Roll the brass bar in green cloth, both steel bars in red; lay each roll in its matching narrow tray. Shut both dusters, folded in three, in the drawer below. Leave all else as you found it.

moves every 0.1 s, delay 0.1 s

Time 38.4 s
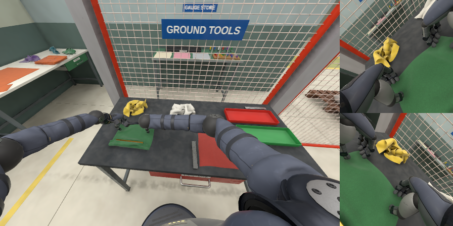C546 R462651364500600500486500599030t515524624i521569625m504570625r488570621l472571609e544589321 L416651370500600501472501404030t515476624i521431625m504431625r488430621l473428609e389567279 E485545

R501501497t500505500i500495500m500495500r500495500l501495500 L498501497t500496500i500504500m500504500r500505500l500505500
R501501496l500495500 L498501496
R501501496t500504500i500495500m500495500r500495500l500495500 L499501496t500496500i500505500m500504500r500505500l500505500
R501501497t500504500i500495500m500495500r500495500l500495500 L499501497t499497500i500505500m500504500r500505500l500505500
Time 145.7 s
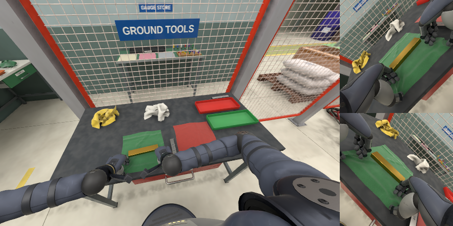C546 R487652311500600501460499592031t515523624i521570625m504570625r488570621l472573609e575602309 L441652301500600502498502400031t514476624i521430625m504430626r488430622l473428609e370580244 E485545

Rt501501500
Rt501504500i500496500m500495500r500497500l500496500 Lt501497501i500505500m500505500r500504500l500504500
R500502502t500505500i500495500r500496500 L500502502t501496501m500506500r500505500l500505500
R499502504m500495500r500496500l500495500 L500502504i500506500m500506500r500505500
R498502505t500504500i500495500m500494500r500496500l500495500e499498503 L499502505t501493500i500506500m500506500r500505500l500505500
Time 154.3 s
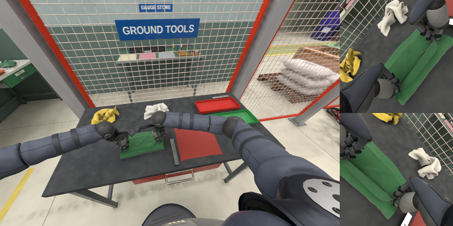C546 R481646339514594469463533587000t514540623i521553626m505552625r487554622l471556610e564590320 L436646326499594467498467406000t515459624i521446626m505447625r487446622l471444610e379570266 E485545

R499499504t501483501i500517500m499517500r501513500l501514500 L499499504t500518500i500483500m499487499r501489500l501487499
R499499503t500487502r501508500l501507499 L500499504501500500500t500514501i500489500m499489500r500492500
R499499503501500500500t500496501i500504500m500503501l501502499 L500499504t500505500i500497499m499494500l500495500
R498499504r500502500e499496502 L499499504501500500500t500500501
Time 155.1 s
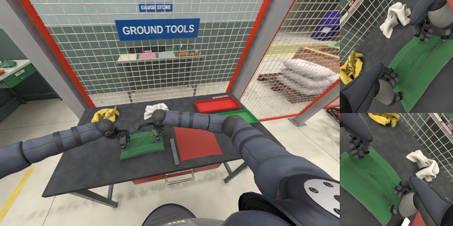C546 R480646343512595471462531587028t515525625i521568626m504568626r488568622l472570609e563589320 L436646330499595469498469405027t515474624i521432626m504432625r487432622l472430610e379570267 E485545

hold
L500500500
R500500500501499500500 L500500500500501500500
R500496502502495501500 L499496502502505500500
R500492504502491501500 L498492504503509500500
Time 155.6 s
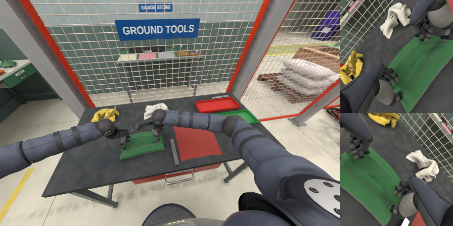C546 R479645343512595472461530587028t515525625i521568626m504568626r488568622l472570609e564589320 L436645330499595470496470405027t515474624i521432626m504432625r487432622l472430610e379570267 E485545

R499489505503488502500 L498489506504512499500
R499489506504485503500 L498489507505515499500e495492496
R499492507504484503500 L497492508505516499500e496492497
R499496507503484503500 L498496508504516498500
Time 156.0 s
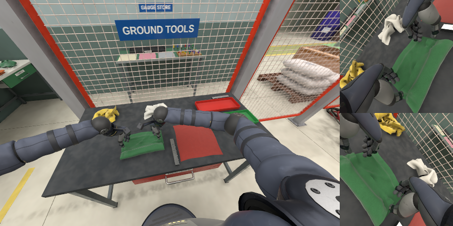C546 R479641345514597479445525580028t515525625i521568626m504568626r488568622l472570609e566587321 L434641333495597476480475405027t515474624i521432626m504432625r487432622l472430610e377568266 E485545

R499498507503483504500 L497498508503517498500
R499499507502483504500 L497499508503517497500
R499500507502484504500 L497500508503516497500
R499501507502484504500 L497501508503516497500
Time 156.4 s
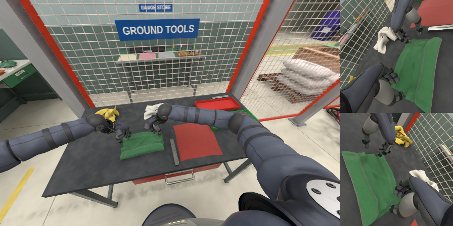C546 R479641349513598487425519564028t515525625i521568626m504568626r488569622l472571609e569585321 L433640337493598483455481413027t515474624i521432626m504432625r487432622l472430610e377567265 E485545

R499501506501484504500 L498501508503517497500
R500501507501484504500 L498501507503517497500
R500501507502483504500 L498501507503516497500
R500501506502483503500 L497501508503516497500
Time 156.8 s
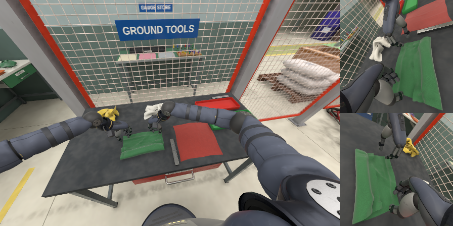C546 R478641352510599493409512541028t515525625i521568626m504568626r488569622l472571609e571585321 L432641341494599489432488428027t515474624i521432626m504432625r487432622l472430610e377569265 E485545

R499501506502484503500 L497502507503517497500
R498501506502484504500e498498502 L498502507504517497500e505506505
R499502505501483504500 L498502507504517498500
R500502506501483504500 L498502507503517498500
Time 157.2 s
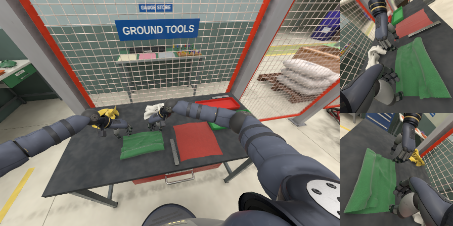C546 R477641355505600498402506516028t515525625i521568626m504568626r488569622l472571609e570584321 L431641345496600496415495447027t515474624i521432626m504432625r487432622l472430610e380572267 E485545

R500504506501483503500 L498503506502517498500
R499506506501483503500 L498505506502517498500
R498511505501483503500 L499510506501517498500
R498514505500484502500 L500515506501516498500
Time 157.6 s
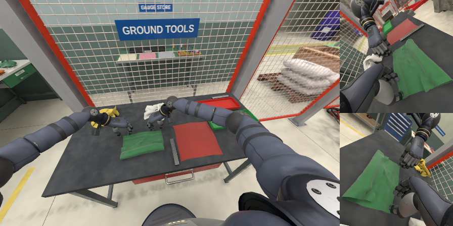C546 R477643358501600499400501493028t515525625i521568626m504568626r488569622l472571609e567585321 L430643347499600500405499468027t515474624i521432626m504432625r487432622l472430610e384576270 E485545

R498514504500487502500 L501515504501513498500
R499511502500490502500 L500511503500510499500
R500506500500494500500 L500505501500506499500
hold
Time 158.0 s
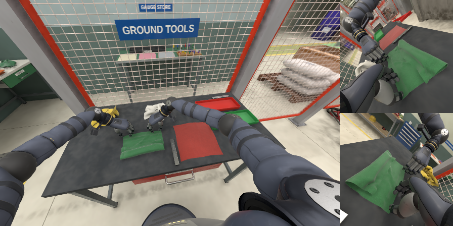C546 R476649359498600499404498472028t515525625i521568626m504568626r488569622l472571609e559589321 L430649349502600500401502489027t515474624i521432626m504432625r487432622l472430610e392580276 E485545

hold
hold
R500500501
hold
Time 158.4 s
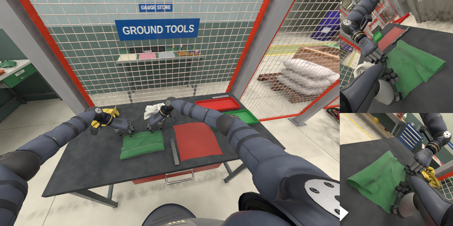C546 R476649359498600499404498472028t515525625i521568626m504568626r488569622l472571609e559589321 L431649349503600501401503490027t515474624i521432626m504432625r487432622l472430610e392580276 E485545

L499500500
L499500500
hold
hold
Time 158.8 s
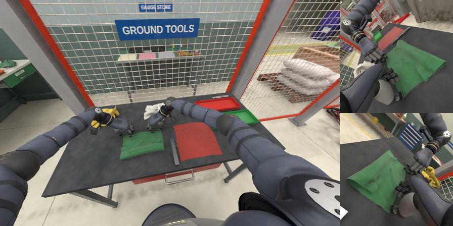C546 R476649360499600499404498472028t515525625i521568626m504568626r488569622l472571609e559589321 L430649349502600501401502490027t515474624i521432626m504432625r487432622l472430610e392580276 E485545

R501501498 L501501501
R501503497 L501503501
R501505498 L501505501
R501505499 L501505501
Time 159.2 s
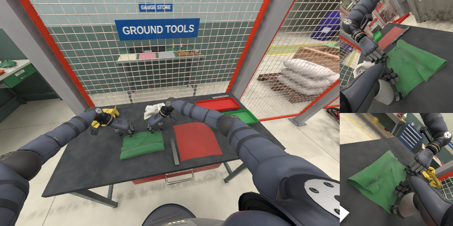C546 R476650359499600499404498472028t515525625i521568626m504568626r488569622l472571609e559589321 L430650350502600500401502490027t515474624i521432626m504432625r487432622l472430610e393581277 E485545

R501505499 L501504501
R500504499 L500503500
L500502500
R500503500
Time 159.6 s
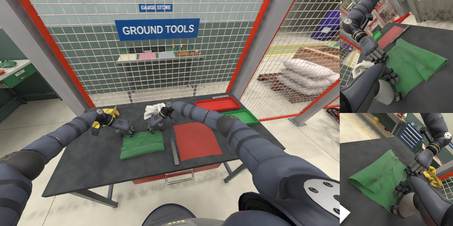C546 R476651359498600500404498472028t515525625i521568626m504568626r488569622l472571609e559590321 L430651350502600501401502490027t515474624i521432626m504432625r487432622l472430610e393582277 E485545

hold
Rt501501500
Rt500506500i500495500m500495500r500495500l500496500 L500502500t500496500i500505500m500504500r500505500l500505500
R498503499i500494500r500494500l500495500 L502502500m500505500r500506500
R496503498t500507500i500494500m500494500r500494500 L504502500t500496500i500506500r500506500l500505500
R495503498t500506500i500494500m500494500r500494500l500495500 L505502501t500496500i500506500m500505500r500506500l500506500
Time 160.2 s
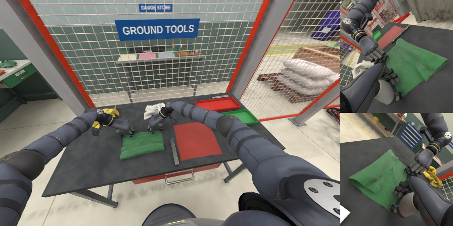C546 R476651359499600500404499472021t515528625i521565626m504564626r488565622l472568609e559590321 L431651350502600501401502490022t515472624i521436626m504435625r487435622l472433610e393582277 E485545

R495503499t501506500i500494500m500494500r500494500l500496500 L505502501t500496500i500506500m500505500r500506500l500506500
R496503499t501506500i500494500m500494500r500494500l500496500 L504502500i500506500m500505500r500506500l501506500
R497503499t500506500i500493500m500494500r500494499l500496500 L503502500t500496500i500506500m500505500r500506499l501506500
Rt500506500i500493500m500494500r500494500l500496500 L502502501t500496500i500506500m500505500r500506499l500506500
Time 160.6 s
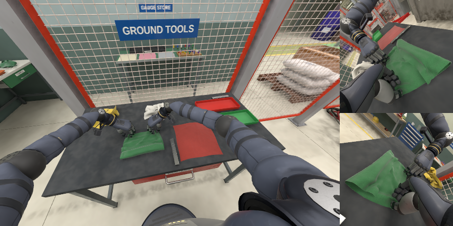C546 R474651358499600500404499472006t515536625i521557626m504557626r488557622l472562609e557590321 L433651350502600501401502490011t515468624i521444626m504441625r487443622l472441610e394582278 E485545

R499503500t500506499i500493499m500494499r500494500l500496500 Lt500496500i500506499m500505500r500506500l500506500
R499503500t500508499i500492498m500494499r500495500l500496500 L501502500t500495500i500506499m500505500r500505500l500506499
Rt500504499m500493499r500494500l500496500 Lt500495500i500506499m500505500r500505500l500506499
Rt500510497m501497498l500491500 Lt500495500m500505500
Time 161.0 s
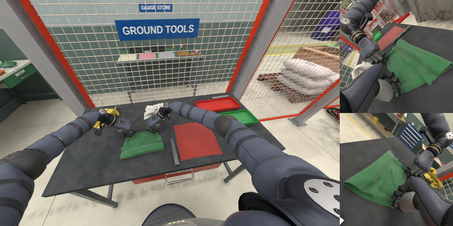C546 R473651358498600500404498472000t515538626i521552626m504553626r487551622l472558609e557590321 L434651351502600501401502490002t515465624i521449625m504446625r487449622l472447610e394582278 E485545

Rt502524491i498487495m501494497 Lt501494500m500506500
R500503500t504536483i497480491m501491495 Lt501491498i499504499m501503499
Rt505539480i497478490m501490495 Lt503477491i498512495m501507496
Rm501490494 Lt505465483i497518491m501510494
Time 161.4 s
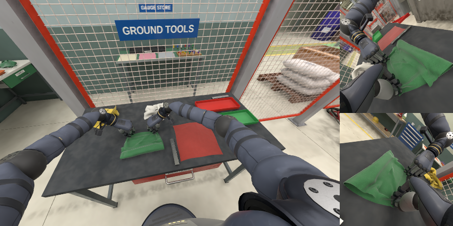C546 R473651358498600500404498472000t515540625i522551626m504550626r487547622l472549609e557590321 L434651351502600501401503490000t514463625i521451625m504449626r487453621l472451609e394582278 E485545

Lt506462480i498521489m501512493
Lm502512494
Lt506464481
hold
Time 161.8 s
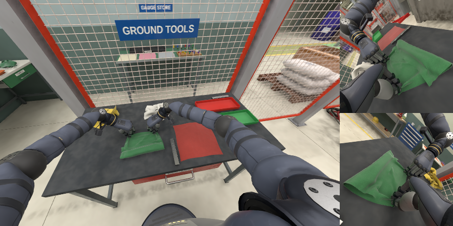C546 R473651358498600500404498472000t515540625i521551626m504551626r487547622l472549609e557590321 L434651351503600501401503490000t514460624i522451625m505449626r487453621l472451609e394582278 E485545

hold
hold
hold
R501500500500500500500 L499499499e497495500
R501496499501500500500 L499494498500500501500
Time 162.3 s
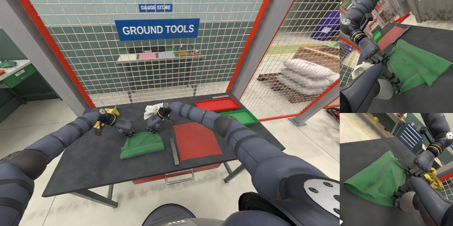C546 R473651358498600500404498472000t515540625i521551626m504551626r487547622l472549609e557590321 L434651351503600501401503490000t514460624i522451625m508449626r487453621l472451609e394582278 E485545

R501491497e509494501 L500489496501499501500
R501487496502500501500e511492502 L501485494502499500500
R501484494503501501500 L501482493503500500500
R502483493503501501500 L501481492503500500500
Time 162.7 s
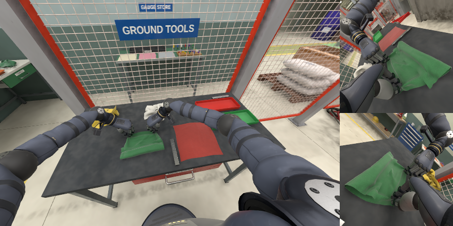C546 R473648357498600502404498472000t515541625i521551626m504551626r487547622l472549609e560588321 L434647349502600502401502489000t514460624i522451625m508449626r487453621l472451609e390579275 E485545

R502482492503501501500 L501480491504499500500
R503482491504501501500 L502480489504499500500
R503482487504501501500 L502480486504499501500
R503482484504501501500 L503480484504499501500
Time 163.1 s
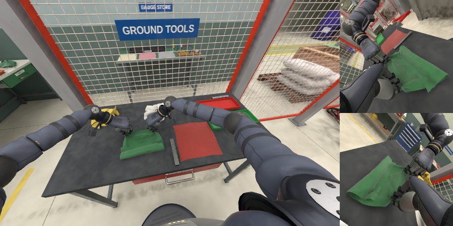C546 R474639353496600508404498473000t515541625i521551626m504551626r487547622l472549609e569585321 L435637344501600509401502489000t514460624i522451625m508449626r487453621l472451609e381574268 E485545

R504484483505500501500 L504483481505499500500
R504487482505501502500 L504485478505499500500
R504489480504501502500 L504488477505499501500e485490481
R504491478505501501500 L504490477505499501500e486491480
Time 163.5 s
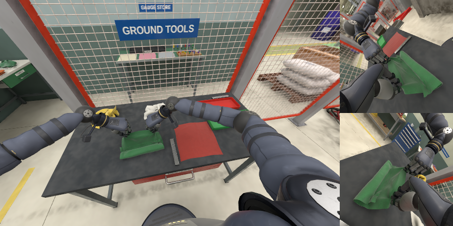C546 R476632345494599516403498474000t515541625i521551626m504551626r487547622l472549609e577583320 L437630336500599517401502487000t514460624i522451625m508449626r487453621l472451609e374570259 E485545

R505493478505501501500 L504492475505500500500e487493479
R505495477505500501500 L504495474505500500500
R505498477506500501500 L505498474506499501500
R505501478506501502500 L505502474506499501500
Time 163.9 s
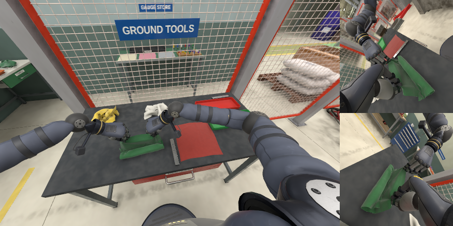C546 R478630337493597523403498475000t515541625i521551626m504551626r487547622l472549609e581583318 L438627327499597524401502487000t514460624i522450625m508449626r487453621l472451609e369568251 E485545

R505505478507501502500 L505505474507499501500
R504508478507501502500 L505509475507499501500
R504511480506501501500e508508492 L504513477506499501500
R504513482506501501500 L503514479506499501500
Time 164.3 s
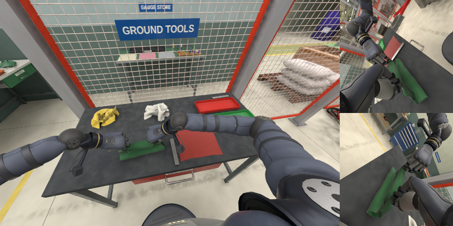C546 R480632326490593534403498476000t515541625i521552626m504551626r487547622l472549609e587587314 L441630315496593535401502485000t514460624i522450625m508449626r487453621l472451609e365568240 E485545

R503514484506501501500 L503516482506499501500
R503515485505501501500 L503518483505499501500
R503515489504501501500 L503518486504499501500
R503515492503501501500 L502517490503500500500
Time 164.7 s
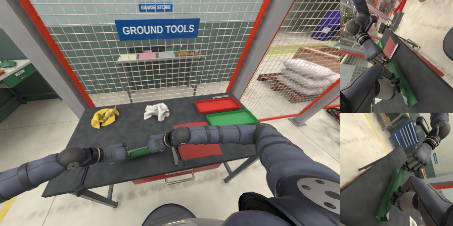C546 R481638320489590541403498477000t515541625i521552626m504551626r487547622l472549609e589591310 L442636308494590542401502484000t514460624i522450625m508449626r487453621l472451609e365571234 E485545

R502515494502501500500 L501516493502500500500
R501514495502501500500 L500516495502499501500
R501513497 L500515497
R501512499501501500500 L499514498501499500500
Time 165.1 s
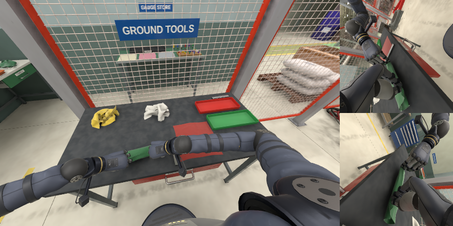C546 R482645317489589545402498479000t515541625i521552626m504551626r487547622l472549609e590597305 L443644304494588546401502483000t514460624i522450625m508449626r487453621l472451609e365575231 E485545

R500511500 L499512499
R500509500 L499510500500499500500
R500507500 L499508500
R500505500 L499506501
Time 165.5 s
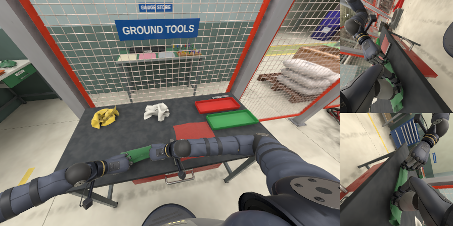C546 R482649317489588546402499479000t515541625i521552626m504551626r487547622l472549609e589599304 L443649304493588547402502482000t514460624i522450625m508449626r487453621l472451609e366578231 E485545

R501503500500501500500
L500501500
hold
hold
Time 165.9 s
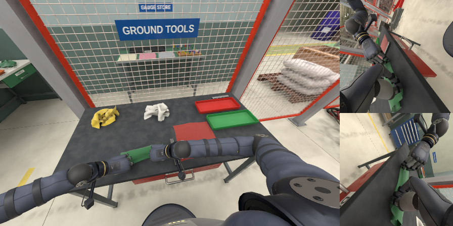C546 R482651318489588546402498480000t515541625i521552626m504551626r487547622l472549609e589599304 L443650304493588547402502482000t514460624i522450625m508449626r487453621l472451609e366578231 E485545

hold
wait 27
R501501499498500500500t505536481r500501500l500501500 L499501498498499500500t505465482i496521490
R503501498496500500500t503525488i498487494m500496497r499506500l499505501 L498501497496499500500t504476488i498512494m496506495r500495501l499495501
R504501498496500499500t501502497i500504499m500509499r499515500l499514501 L498501497495500499500t502498497i499492500m497494498r500490500l499485502
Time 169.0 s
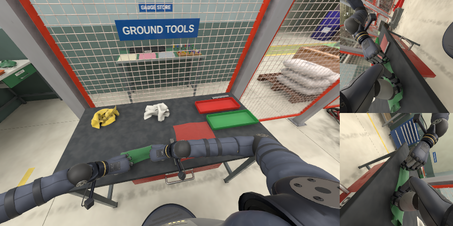C546 R482651317489589544402498480000t515541625i521552626m504551626r487547622l472549609e589599304 L443651304493589545402502481000t514461625i522451625m508449627r487453621l472451609e366578232 E485545

R504501498496500499500t500485500i500514500m500518501r499519501l500521501 L497501497495500499500t501514500i499482500m497486499r500477502l500478501
R504501498495500499500t501481500i501516499m500515500r500517500l501517500 L497501496496500499500t501518501i499484500m499488499r500483500l501483500
R504500497495500499500t501480501i501516499m500512500r501511499l501509499 L498500496496500499500t501519502i499482500m499486500r501490499l501492499
R503500497496500499500t500491500i501513499m500504499r501505499l501504499 L499500496495500499500t500508500i498487499m499493500r500496499l501496499
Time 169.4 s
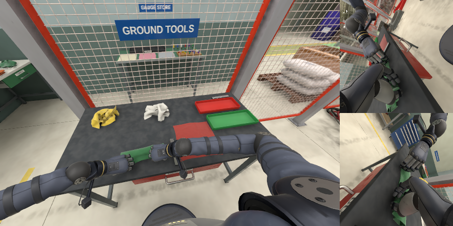C546 R484651316491593537402498480027t515526624i521567625m504569625r487568622l472570610e591597305 L442651302495592538402502481026t515475624i522433625m504434625r487432622l472430610e366576233 E485545

R503500497496500499500t500498500i500509499m500501500 L499500496495500499500t500501500e499493505
R503500496495500499500t500501500i500500501 L498499496496500499500i500499500r500498500
R504499495495500499500i500496501 L498499495496500500500i501504501
R504499495496500499500t500501500 L498500493495500500500i501505501
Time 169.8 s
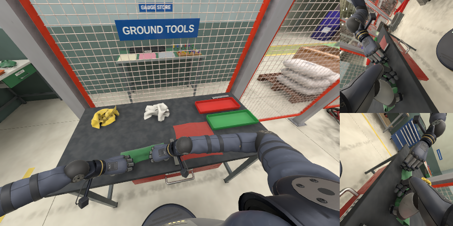C546 R485651314492595530402498480033t515524624i521573625m504570625r487570621l472572609e591595305 L441651299495595532402502481032t515476624i521427625m504430625r488430622l472428609e365573234 E485545

R503500495496500499500i500496500 L499499494496500499500
R502500497 Li500502500
L500500499499500500500
hold
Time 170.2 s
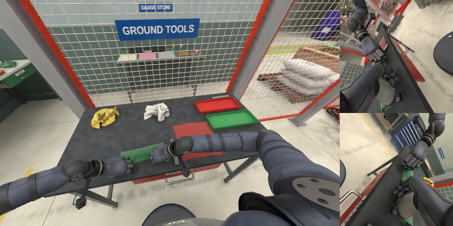C546 R486651312493596527402498480030t515524624i521569625m504570625r487570621l472572609e592595306 L441651298496596528402502481030t515476624i521430625m504430625r488430622l472428609e365573233 E485545

hold
R500495501499504500500t500496500i500505500m500504500r500505500l500505500 L500495500499497499500t500505500i500495500m500496500r500495500l500496500
R500489501497508500500t500489500i499513500m500511500r500511500l501509500 L499489500498493499500t500511500i500489500m500490500r500489500l500491500
R500486500496510500500i500511500m500510500 L499486500497490499500m500490500
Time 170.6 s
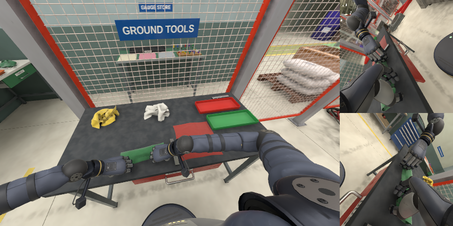C546 R487650312494596526401498484034t515523624i521571625m504572625r487572622l472574609e592595305 L441649298496596526403502478034t515478624i521428625m504428625r488428622l472426609e365572233 E485545

R501486500496512500500l500507500 L500486500496488499500l500493500
R501487501496513500500 L499488501496486499500
R501490502496514500500 L498490502496485498500
R501493504497514500500 L497492504497484498500
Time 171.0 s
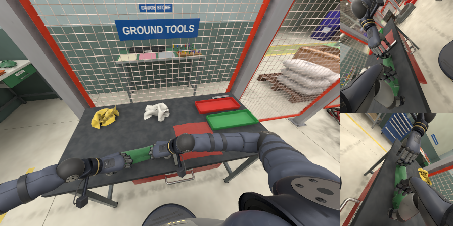C546 R487643313499598519400498506052t515513624i521581625m504580625r487580621l473583609e592596304 L440643298493598519410502456052t515487624i521420625m504420625r488419622l472417609e364571230 E485545

R501494507497515500500 L497493507497484498500
R501494509496516500500 L496494509497484498500
R501494510497515501500 L496495511497483498500
R501495512497515501500e496502501 L495496512497483498500
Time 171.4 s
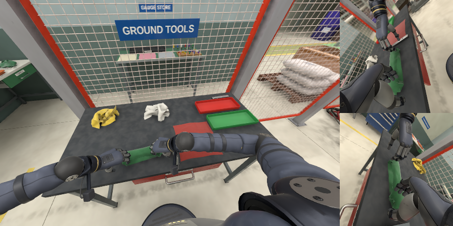C546 R488641316502599515404498527052t515513624i521581625m504580625r487581621l473583609e590598304 L438641301492599513422502437052t515487624i521420625m504420625r488419622l472417609e364573230 E485545

R501496512496516501500 L495496513497483498500
R501497513497516500500 L495496513497483498500
R501498512497515500500 L496498513497483498500
R500499511497515501500 L496499512498483498500
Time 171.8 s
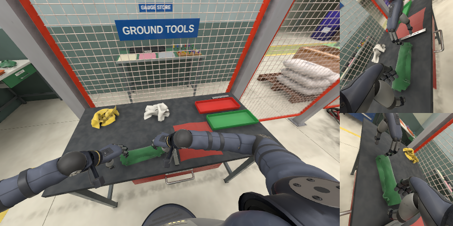C546 R488639321504600509413499549052t515513624i521581625m504580625r487581621l473583609e588600304 L436639306493600506442501419052t515487624i521420625m504420625r488419622l472417609e365575232 E485545

R499500509497515501500 L498499510499483498500
R499499509498515501500 L498500509499483498500
R500500509499516502500 L498500509499483498500e504507508
R500501508499516502500 L498500509500483498500e505507509
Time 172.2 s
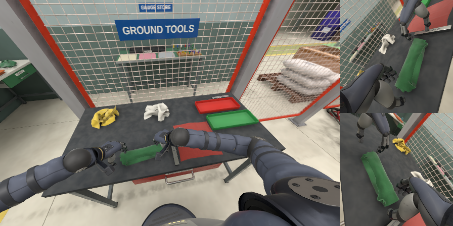C546 R488639325503600504427500568052t515513624i521581625m504580625r487581621l473583609e585603303 L435639311496600502465501406052t515487624i521420625m504420625r488419622l472417609e367579235 E485545

R499501508499515501500 L499500509500483498500
R498501508499515501500 L499501508499483498500
R499501508499515501500 L499502508499484499500
R499501507499512501500 L499502507500487499500
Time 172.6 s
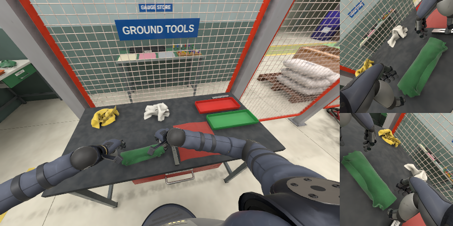C546 R487640329501600501446500584052t515513624i521581625m504580625r487581621l473583609e580607302 L434639315499600500491500400052t515487624i521420625m504420625r488419622l472417609e369583238 E485545

R499502505499509501500 L500502505500490499500
R500501502500505501500
L501500501500499500500
hold
